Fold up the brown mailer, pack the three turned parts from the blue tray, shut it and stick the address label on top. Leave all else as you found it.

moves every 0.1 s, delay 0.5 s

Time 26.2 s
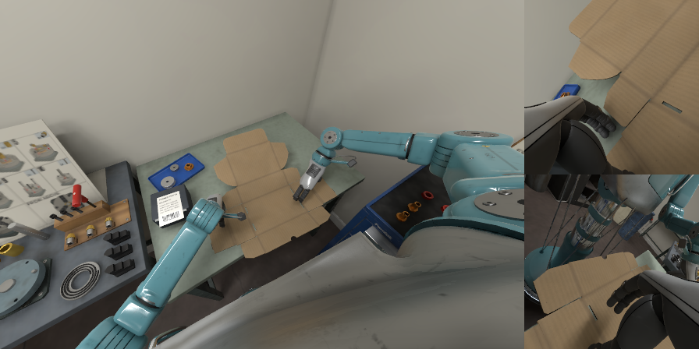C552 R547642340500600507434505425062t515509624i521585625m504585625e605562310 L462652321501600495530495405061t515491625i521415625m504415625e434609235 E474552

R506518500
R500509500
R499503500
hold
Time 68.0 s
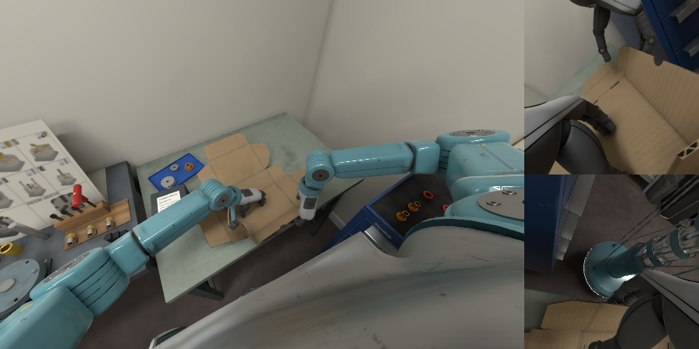C552 R532641326487587547497547412053t515513625i521580625m504582626e601564313 L491652327500600500422500438066t515494625i521414625m504411625e425590260 E474552

R502498499499523497500t500494500i500506500m499503500
R503499498499525497500t500498500i500502500m499499500
R502499499499525497500t500494500i500506500m499504500
R503499499499524497500t500498500i500502500m499501500
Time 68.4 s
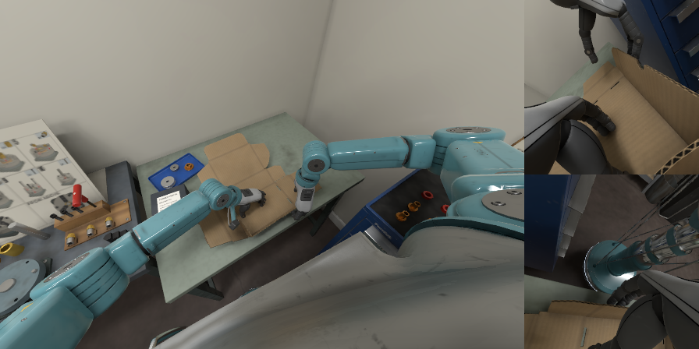C552 R530638330487587547496547412062t515509625i521584625m504589625e599564315 L491652327500600500422500438066t515494625i521414625m504411625e425590260 E474552

R503500498498524497500t500495500i500505500m499503500
R503500497497525497500
R504501496496525498500
R505501495495524499500
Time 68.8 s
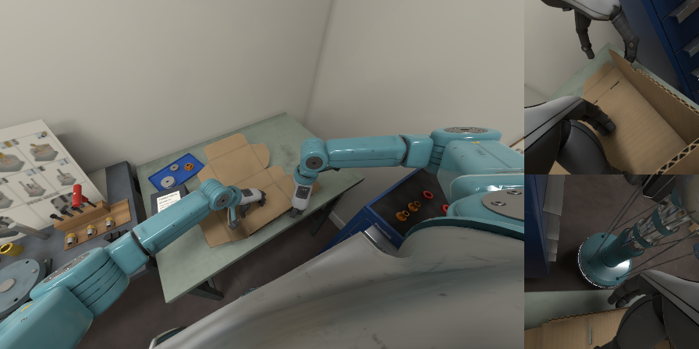C552 R532637330506588547471547417071t515505625i521589626m505593625e599565315 L491652327500600500422500438066t515494625i521414625m504411625e425590260 E474552

R505502495494523499500
R505502496494523500500m499499500
R506504497492519506500
R507508499489513514500m499498500
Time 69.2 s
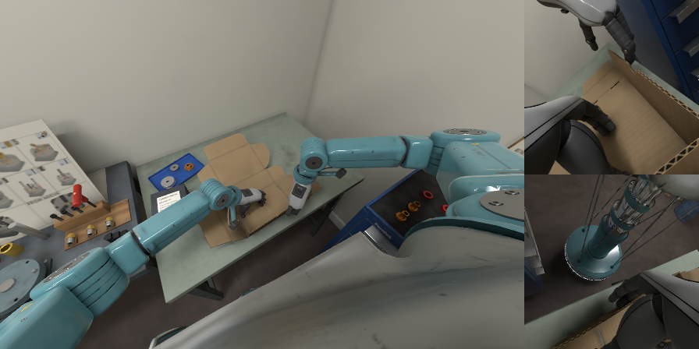C552 R534637328525589539446546430081t515500625i521594626m505596625e599566315 L491652327500600500422500438066t515494625i521414625m504411625e425590260 E474552

R507510502488507519500m499497500
R506511503488503520500
R505511505488500520500m499498500
R504512506488498520500
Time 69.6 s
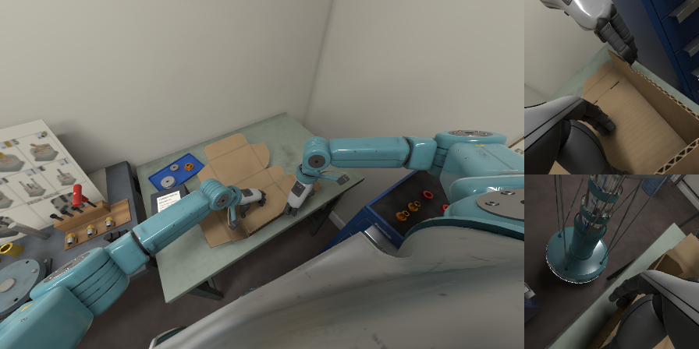C552 R537638325534592518423539449082t515499625i521594626m504597625e602565312 L491652327500600500422500438066t515494625i521414625m504411625e426590260 E474552

R500510509490491517500
R496508511494480511500e479518512
R491504512498473506500e471518519
R489500513500471503500e468515520
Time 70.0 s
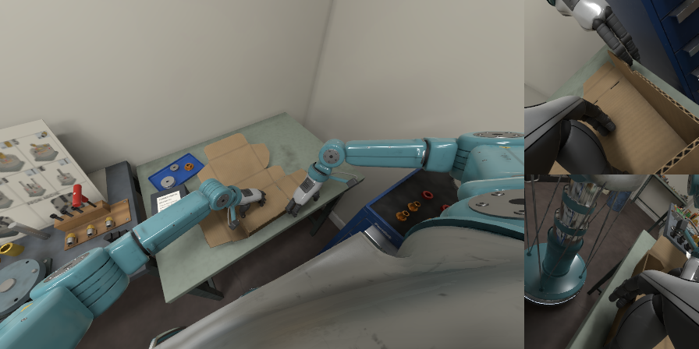C552 R538642325512599502414511450081t515499625i521595626m504595625e608562307 L491652327500600500422500438066t515494625i521414625m504411625e425590260 E474552

R486498510501471501500e465513520
R483496508501470500500e462510520
R478496502500472498500
R474497497499477495500
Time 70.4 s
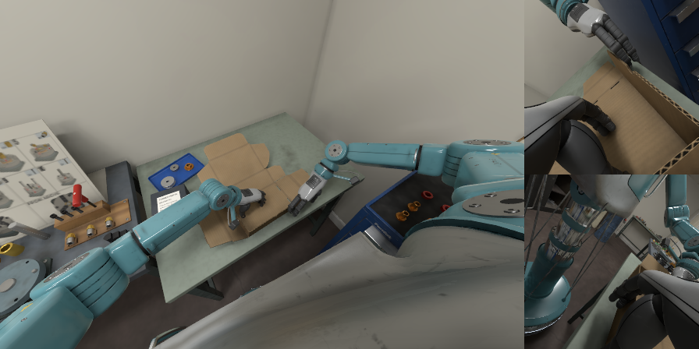C552 R537645328492599490425487435080t515499625i521595626m504594625e601569311 L491652327500600500422500438066t515494625i521414625m504411625e425590260 E474552

R473497493498485494500t499501499
R474497490498493493500
R475496487499502493500
R477496484499509493500
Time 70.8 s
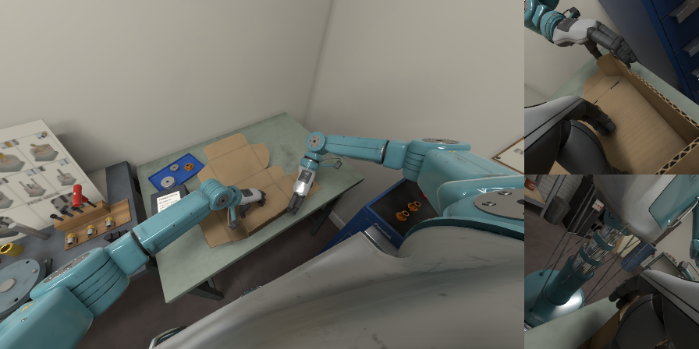C552 R531644331494599487458486410080t516499625i521595626m503594625e586574319 L491652327500600500422500438066t515494625i521414625m504411625e425590260 E474552

R481496481499517495500m499500500
R484497479499524497500
R490497483499521499500t499502501
hold
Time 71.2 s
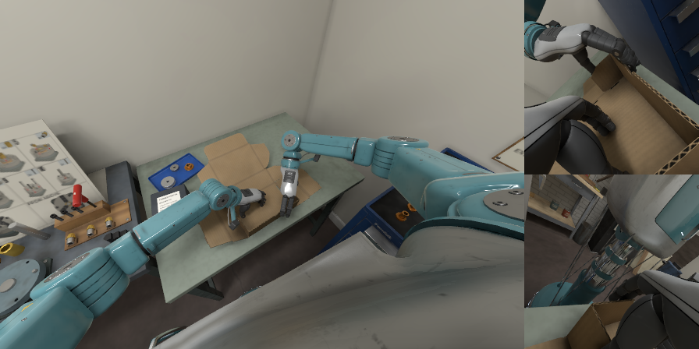C552 R521643327504599484473485405081t516499624i521595626m504594625e575576322 L491652327500600500422500438066t515494625i521414625m504411625e425590260 E474552

R498500499500503500500
Re501497502
R502499508498495502500m500501500
R507496519495487505500t501501500
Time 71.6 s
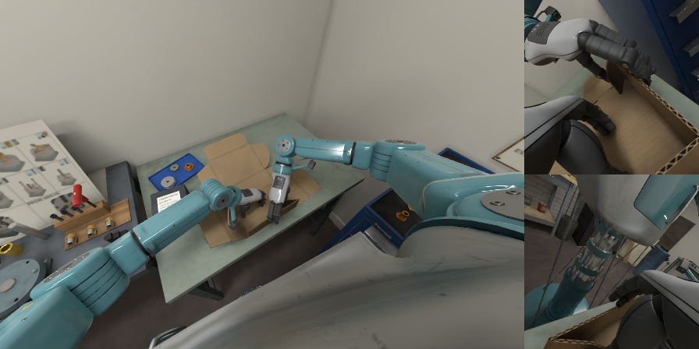C552 R514642319506598481449487415081t515499624i521595626m504594625e581578319 L491652327500600500422500438066t515494625i521414625m504411625e425590260 E474552

R510493527491485508500
R512490528489487509500t502500500m499498500
R513487526489492510500m499496500
R513485524489498510500
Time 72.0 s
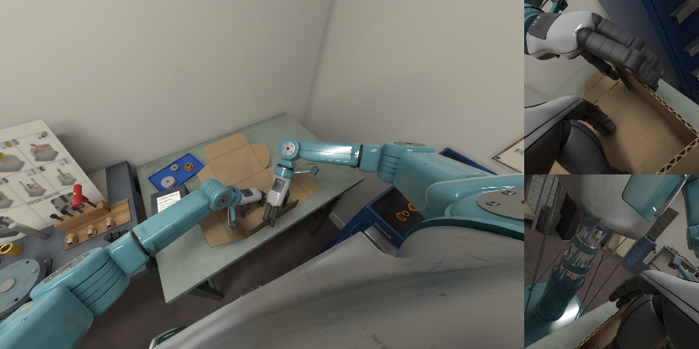C552 R514641318504598481445486417080t514500624i521595626m504594625e581577320 L491652327500600500422500438066t515494625i521414625m504411625e425590260 E474552

R512483521491506509500t500499500m500499500
R510480518495514507500
R507483512499514504500
R503492505500508502500
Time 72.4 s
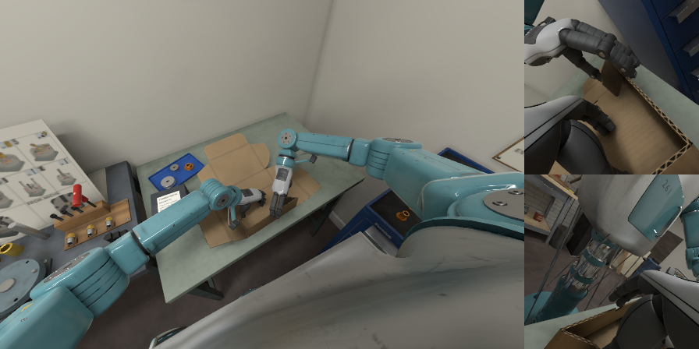C552 R518637328498595469464470411080t515500624i521595626m504596625e573577323 L491652327500600500422500438066t515494625i521414625m504411625e425590260 E474552

hold
R499501501
hold
R501501504500501501500t500503500i500497500m500498500
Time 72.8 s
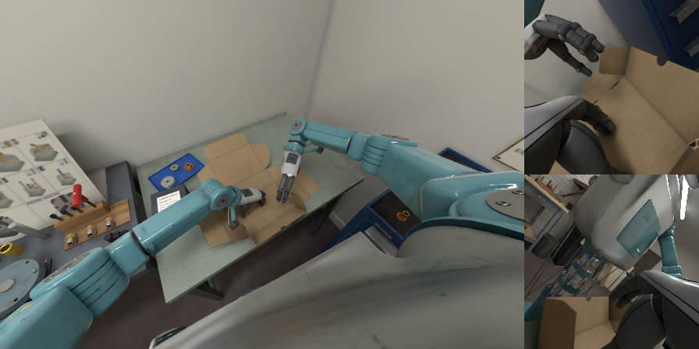C552 R522629335482590461459457419080t515499624i521595626m504594625e577575322 L491652327500600500422500438066t515494625i521414625m504411625e425590260 E474552

R502501514503507503500t500504500i500498500
R503502525505513505500t500511501i499494501m500496500
R503502531507516506500t500503500i500496500
R503503532507517507500t500504500i500497500
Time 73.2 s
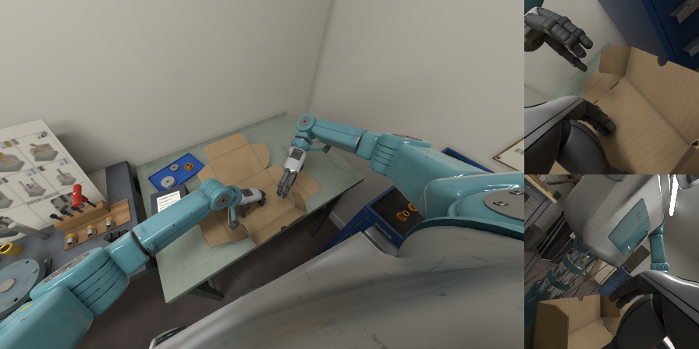C552 R522628336479590462457457421080t515499624i521595626m504594625e578575322 L491652327500600500422500438066t515494625i521414625m504411625e425590260 E474552

R503503533507518507500t500511500i500493500m500495500e508497498
R502504534507519508500t500502500i500499500m500495500
R499507537509521508500t500501499i500497499m500495500
R497512538510524509500t500500499i500498499m500495500
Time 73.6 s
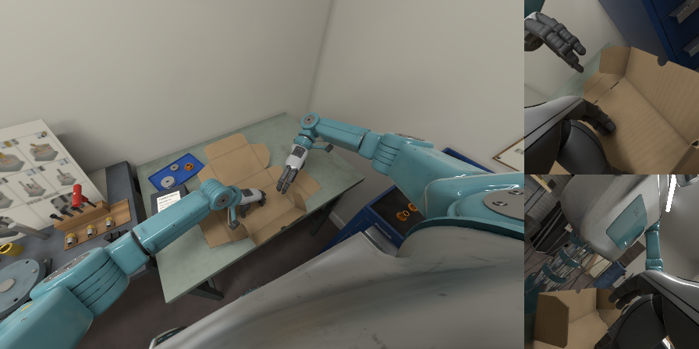C552 R523629343471590469449458425070t515506625i521590626m504591625e580574322 L491652327500600500422500438066t515494625i521414625m504411625e425590260 E474552

R495519538510526511500i500496500m500496500
R494528535510527514500t500505500i500497500m500498500
R494539525508525516500t500513499i500491500m500496499
R494544512506521516500t499500500i500499500m500499500
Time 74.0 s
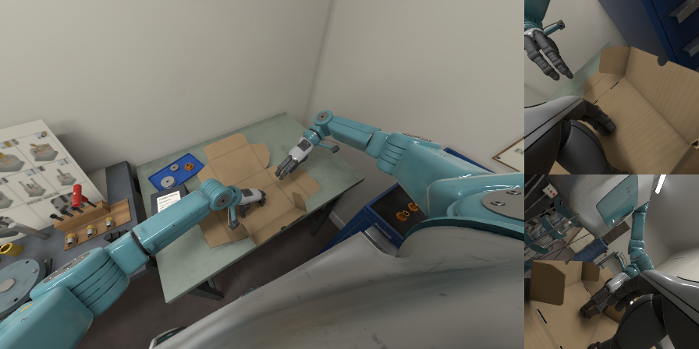C552 R523630358455589488435459436060t515511625i521586626m504586625e582575321 L491652327500600500422500438066t515494625i521414625m504411625e425590260 E474552

R492532500504513510500t500509499i500493499m500495499e482526485
R490514495t500496501i500501500m500498501e497516487
R491503495
R491499493500499498500t500494501m500501501
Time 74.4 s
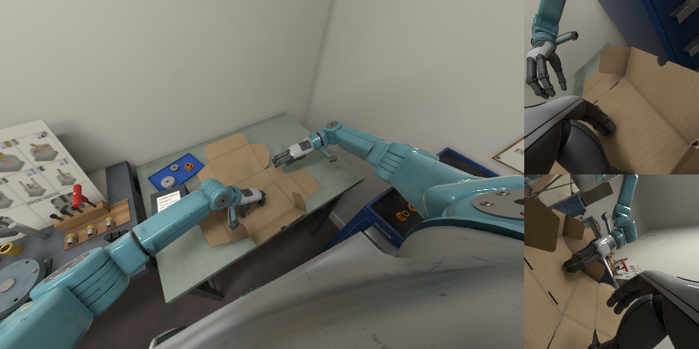C552 R520638373442579519423454456053t515514624i521582625m504582625e579583316 L491652327500600500422500438066t515494625i521414625m504411625e425590260 E474552

R494493488499494492500m500501500
R496487483498490487500t502497500i500502500m500502500
R495483481497490483500
R491483480497493482500t502499500i500502500m500502500
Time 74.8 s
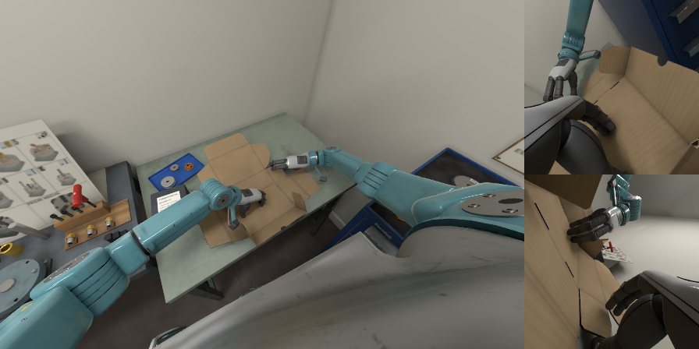C552 R517648374437570532423446466044t515518624i521577625m504578625e575591311 L491652327500600500422500438066t515494625i521414625m504411625e425590260 E474552

R486485480497496483500t502501500
R482489481495499485500i500501500
R478492485493500486500
R475495488492501487500t501502500
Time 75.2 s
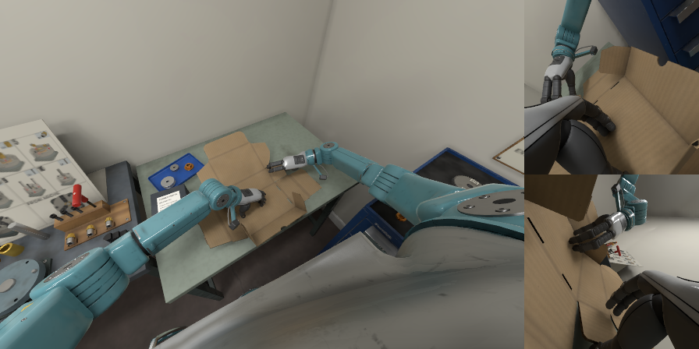C552 R515645369444579526420456460054t514511625i521579625m504579626e585587310 L491652327500600500422500438066t515494625i521414625m504411625e425590260 E474552

R473499492491501487500t501503499e478492518
R473503494490501488500
R475508498490500489500t500504500
R476513499491500491500
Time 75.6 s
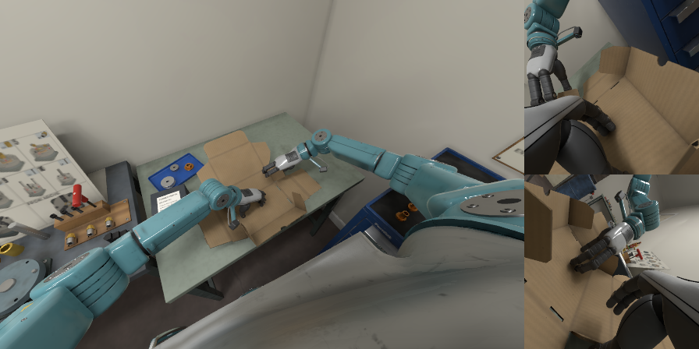C552 R510640360464592519413475458056t515510625i521581625m504581626e589580313 L491652327500600500422500438066t515494625i521414625m504411625e425590260 E474552

R478516501492500493500
R481517501494499495500t499503500
R489511501
R496505501
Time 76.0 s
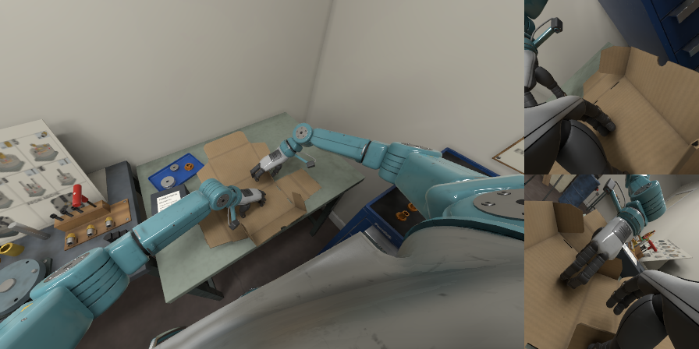C552 R500640356482598507409486461055t516511624i521581625m504581626e578578320 L491652327500600500422500438066t515494625i521414625m504411625e425590260 E474552

Rt499502500
R502500501
R507494500501500501500
R514488500503501502500t499500500
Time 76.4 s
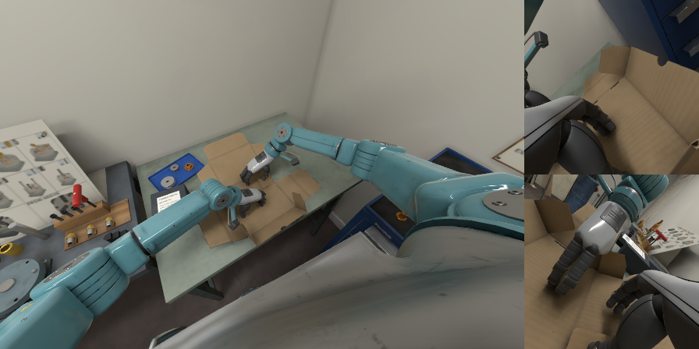C552 R492646356491600496408490462053t516513624i521581625m504581626e564580323 L491652327500600500422500438066t515494625i521414625m504411625e425590260 E474552

R518485501504501502500
R518486502504500502500t499499500
R518490506502500502500t500498500
R519495510500500502500
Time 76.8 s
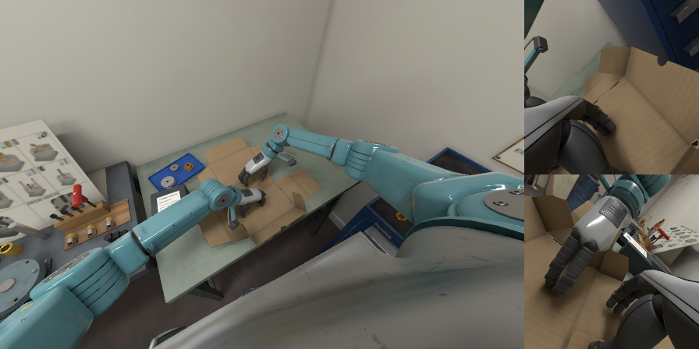C552 R492646356491600497408490462052t515514624i521581625m504581626e566580322 L491652327500600500422500438066t515494625i521414625m504411625e425590260 E474552

R520497513499500502500
R519498512498499501500t500504500i500497500m500496500
R515501509497494496500m500498500
R510505507496489490500t501511499i500493499m500496499
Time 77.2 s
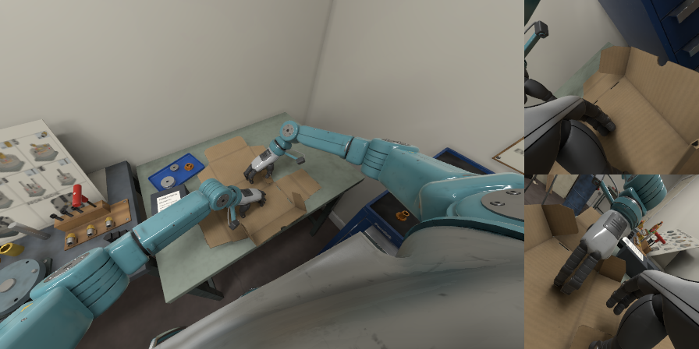C552 R499640357488599502408490462052t515514624i521581625m504581626e577577321 L491652327500600500422500438066t515494625i521414625m504411625e425590260 E474552

R508507505496486487500t500504500i500496500m500495500
R508506504496487487500t500503500i500496500m500495500
R506503503498492492500i500500501m500499500
Rt501511498i500493499m500497499
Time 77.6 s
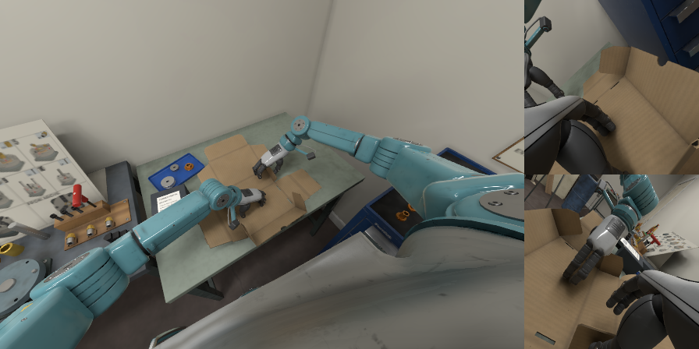C552 R507639361487599501409488461050t515514624i521580625m504579626e577576322 L491652327500600500422500438066t515494625i521414625m504411625e425590260 E474552

R500501500500500499500t500501500i500498500m500498500
R499501500t500506499i500495499m500496499
Rt499495501i500502500m500500501
hold
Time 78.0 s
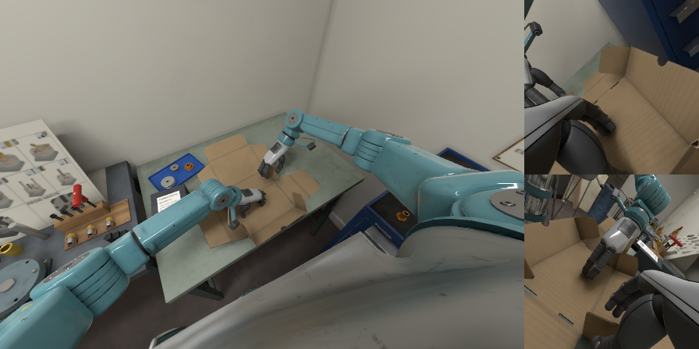C552 R512641362503600494416499445039t515520624i521574625m504574625e565574326 L491652327500600500422500438066t515494625i521414625m504411625e425590260 E474552

Ri500502501
hold
R500501500
hold
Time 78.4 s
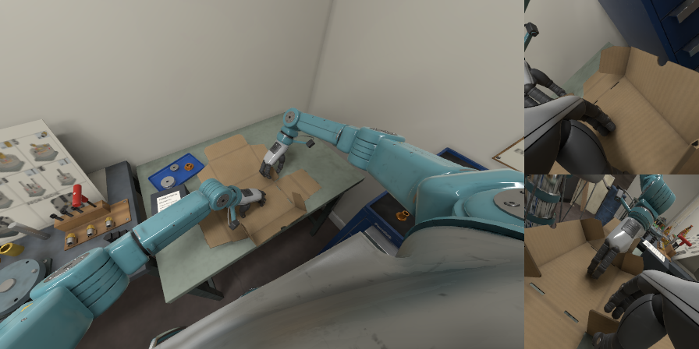C552 R512641362505600494417501445030t515526623i521570625m504571625e565574326 L491652327500600500422500438066t515494625i521414625m504411625e425590260 E474552

hold
Rt500501500i500499500m500498500
R501505500501500502500t501503500i500498500
R502509499502499503500t501510499i500493499m500496499
R503512498502499504500t500505500i500495500m500495500
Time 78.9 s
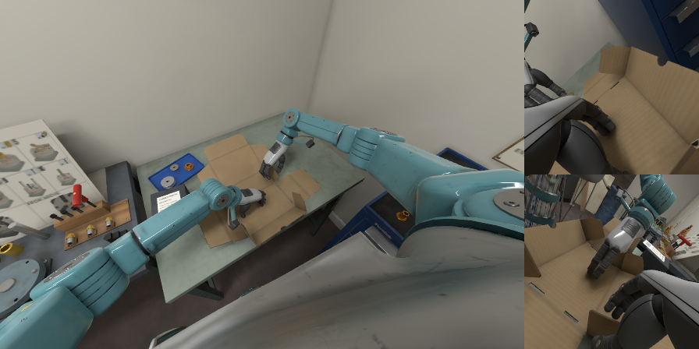C552 R512641362505600494417501445036t515521624i521572626m504573626e565574326 L491652327500600500422500438066t515494625i521414625m504411625e425590260 E474552

R503511498502499504500t500504500i500495500m500494500
R502508499t500502500i500496500m500495500
Rt500503500i500495500m500494500
Rt500503500i500495500m500494500
Rt500503500i500495500m500494500
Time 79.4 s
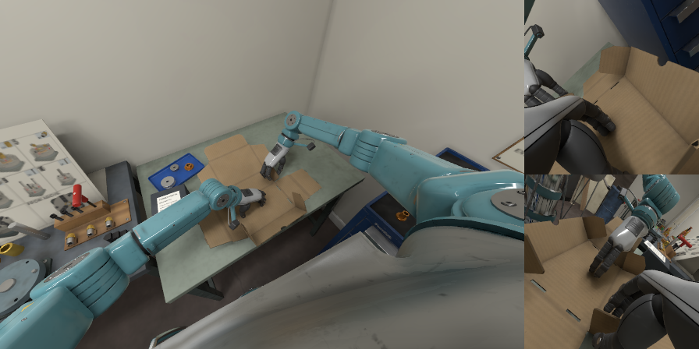C552 R512644362501600496417499444025t515528624i521567625m504569625e567575325 L491652327500600500422500438066t515494625i521414625m504411625e425590260 E474552

Rt500503500i500495500m500494500
Rt500504500i500495500m500494500
Ri500495500m500494500
Rt499504500i500494500m500495499
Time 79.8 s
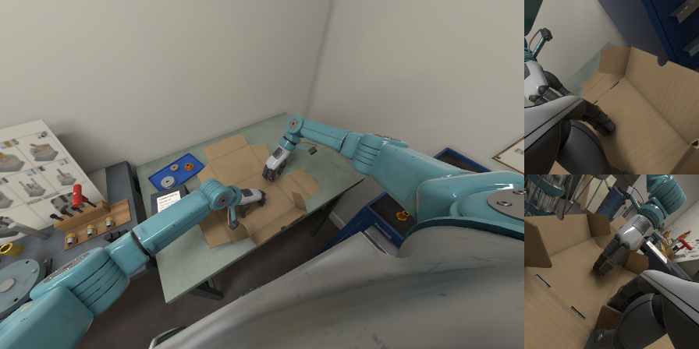C552 R513646361499600497417498444016t516530624i521562625m504561626e568577324 L491652327500600500422500438066t515494625i521414625m504411625e425590260 E474552

Rt499504500i500495499
Rt500504500
Rt501506498i500495498m500497499
Rt502515494i499490496m501494497
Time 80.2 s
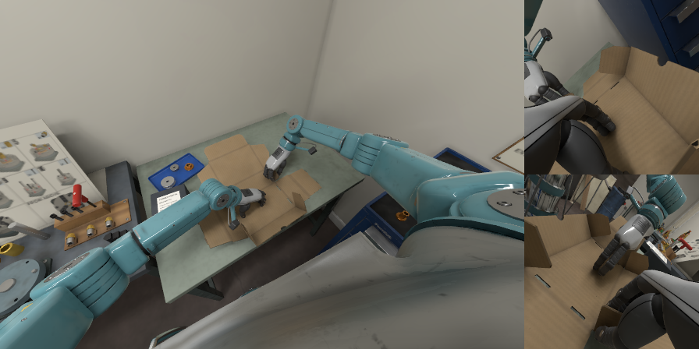C552 R513646361499600497417498444006t516534624i521556626m504554626e568577324 L491652327500600500422500438066t515494625i521414625m504411625e425590260 E474552

Rt503523490i498484493m501491495
R501501500501500501500t503523490m501491495e506497500
R503502495509500505500t502523490i497484493m500490495
R506503489517501509500i495486493m500491496
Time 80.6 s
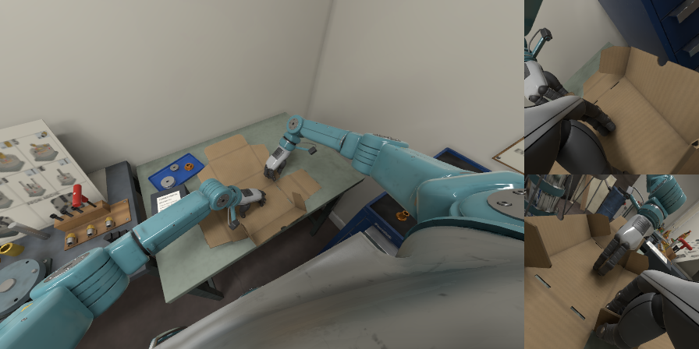C552 R513646361499600497417498444000t515536624i521551625m504552626e568577324 L491652327500600500422500438066t515494625i521414625m504411625e425590260 E474552

R508505484521501512500t502524489
R508507483521502513500
R509511483521503513500
R510514483520503512500
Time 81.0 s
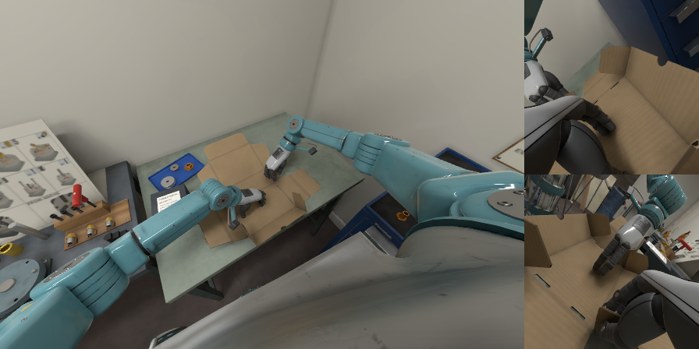C552 R513646361496600502417498444000t516537624i524549625m504550625e573576323 L491652327500600500422500438066t515494625i521414625m504411625e426590260 E474552

R508515486518502511500
R506514491514501509500i502484493
R504511495507500505500
R503508497
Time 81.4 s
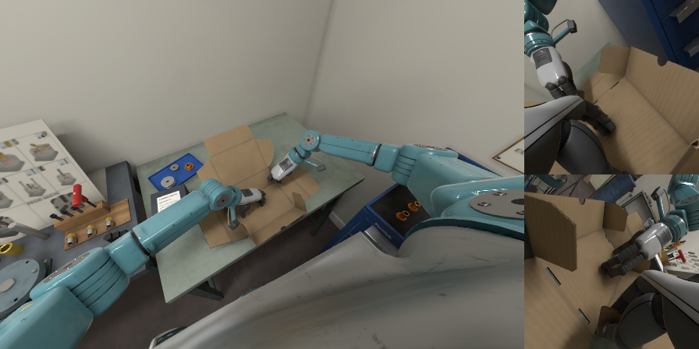C552 R515647356480592533416500446000t513538623i517550625m503550625e593577313 L491652327500600500422500438066t515494625i521414625m504411625e425590260 E474552

hold
hold
L499488497
Rt506525490i495487493m501493496 L502466495500501500500
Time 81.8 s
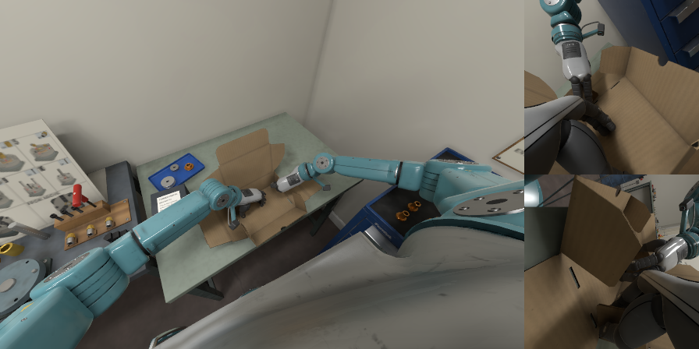C552 R517650353469580551415501448000t513538623i523550625m503550625e601578305 L491652327500600500422500438066t514494625i521414625m504411625e425590260 E474552

L512451493503505501500t500502499i500498500e488483509
L519455489504511505500t500500499i500499500m500501500
Rt508525490i497486493 L526471486507519509500t501499500i500502500
L529487484509526512500t501500500i500501500
